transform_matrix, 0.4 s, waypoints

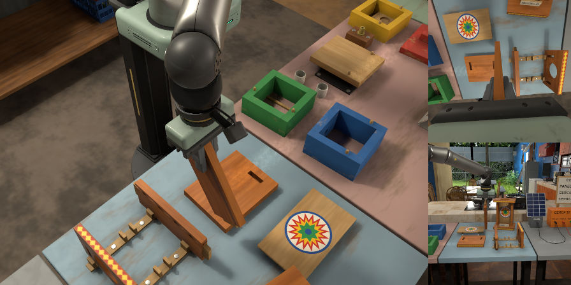R 509 -382 229, 7 3 -100, -6 -100 -3, 16. Camera 816 -710 831, -42 47 -78, 75 67 0
matrix: 0.995 -0.065 0.074 0.509 -0.067 -0.997 0.027 -0.382 0.072 -0.032 -0.997 0.229; gripper: 0.016

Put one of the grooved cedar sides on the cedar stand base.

matrix: 0.948 -0.080 -0.307 0.520 -0.074 -0.997 0.031 -0.355 -0.309 -0.006 -0.951 0.214; gripper: 0.000
